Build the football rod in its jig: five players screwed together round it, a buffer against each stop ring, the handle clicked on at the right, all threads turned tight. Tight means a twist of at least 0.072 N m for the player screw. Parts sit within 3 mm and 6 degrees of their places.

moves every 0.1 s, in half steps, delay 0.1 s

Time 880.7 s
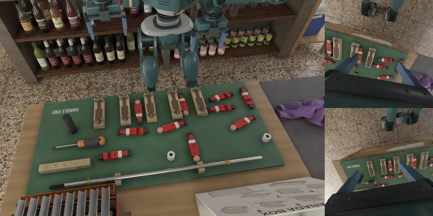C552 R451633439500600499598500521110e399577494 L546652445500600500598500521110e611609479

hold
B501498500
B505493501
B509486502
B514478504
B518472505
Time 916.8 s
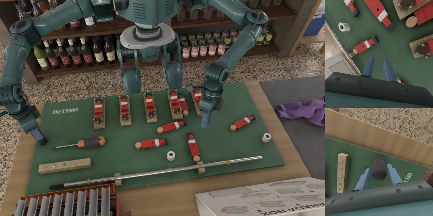C552 R382690367500600500438500579046e371633441 L544691378493594466554532578026e591631457

L589510393472428517500
L584508400475432516500
L568506419479446514500
R500496500 L548502442484462509500
R500478502 L524502470491480504500
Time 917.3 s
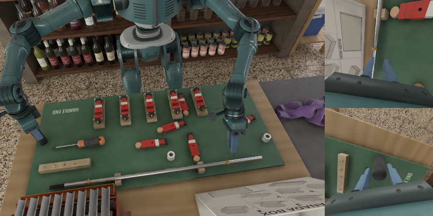C552 R382690367500600500438500579046e371633441 L567694351507584446493554584026e584637453

R500458500
R502440498
R511434494498502498500
R534460484493506497500
R561492469489512496479e513494484
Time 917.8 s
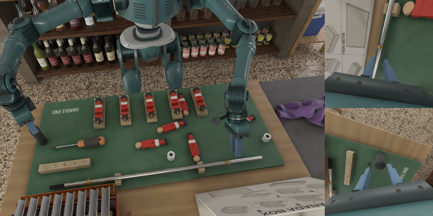C552 R383678367501600499439501580046e371630441 L569694349509583444488556582026e581637452

R588516456485518493500e523508476
R606526445481522490500e533516466
R615532442479524490500
R613528440477524492500
R615528442478522490500
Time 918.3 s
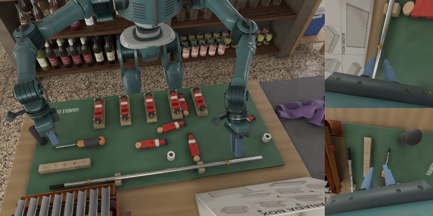C552 R408683354505598483455518587025e378632434 L569694349509582444488557582026e581637452

R615528442478522490500
R613528442478524490500
R611528442479524490500
R608528443479524490500
R601524448479522492500
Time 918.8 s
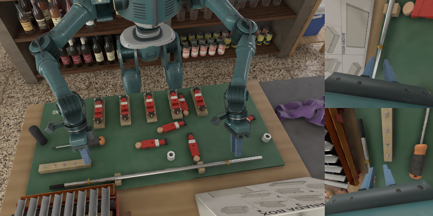C552 R437690338508593463476538589025e393639424 L569694349509582444488557582026e581637452

R581520458483516495500
R555512470489512496500
R526506482
hold
hold
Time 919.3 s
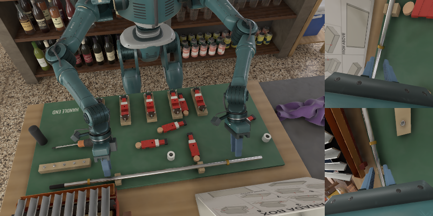C552 R453694330507588453488548587025e408642418 L569694349509582444488557582026e581637452

hold
R500500500
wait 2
R501512494 L501510492
R500522488 L503520484
R501530484 L502528480
R503530484 L502528480
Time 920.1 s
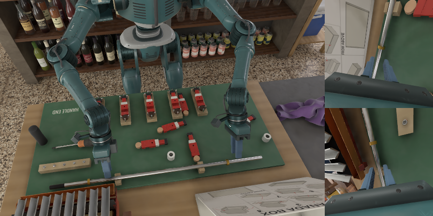C552 R453696329507588453488548587025e409643418 L569696347509582444488557582026e578638451

R503528486 L503524482
R502524490 L503520486
R501514494 L501512492
hold
hold
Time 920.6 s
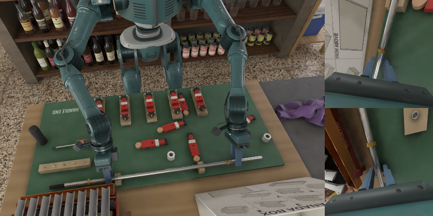C552 R453703326507588453487548587025e415645417 L570701343509583444488556582026e570641447

R498498500498500500474 L500500500500500500474
hold
hold
hold
R502496500 L500496500
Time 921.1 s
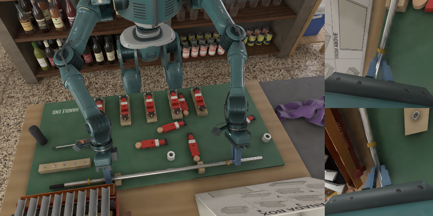C552 R453702325507587452488548587013e414645417 L570702343509583444488556582014e570641447

R502480500 L500478500
R501458504502500500500 L497458504
R498442524504500501500 L494444523502500500500
R495446548508500501500 L491448547506500501500
R490464575512500502500 L486468577512500502500
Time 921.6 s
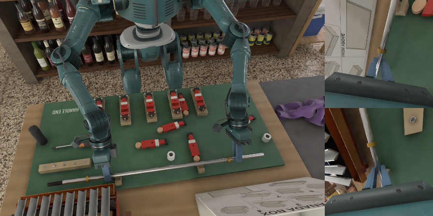C552 R453696327507588453488547587013e411643417 L570695345509583445488556582014e575638449

R488484597516500503500e430488525 L483488599516500503500
R485498611518500501500 L481500610518502503500
R485500611518500501500 L482500608518502503500
R485500611518498501500 L479502610517502505500
R485498609518498501500 L479502610517502505500
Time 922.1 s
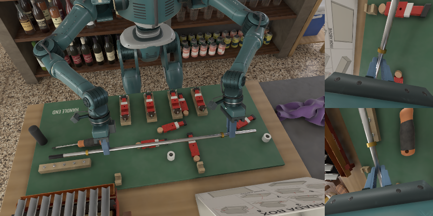C552 R449692351504594465487535593013e395641424 L566691369508589456486545588014e594633460

R485498611518498501500 L479502610519502506500e541488542
R485498611518500501500 L479500610520502504500e537488542
R485500611518500501500 L479500610520502504500e533492541
R485500609518500501500 L480502608518502503500e533494543
R487498599516500501500 L481502600517500505500
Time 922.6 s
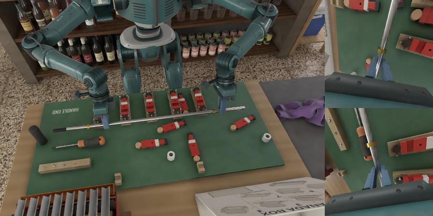C552 R445692379502598479487521597013e382639432 L561691397506595470485530594014e605631472

R490502588514500501500 L484504586515500505500
R493514558510500500500 L489514557511502504500
R498526530 L492526529
R500520510 L497522507
R502506502 L496508501
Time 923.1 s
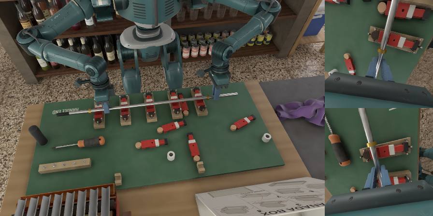C552 R443695397501599489486511598013e376639438 L558694415504598480485520597014e609632479

hold
hold
hold
R504506501501498496500 L498508500
R504516501 L498516500
R504520501 L498520500
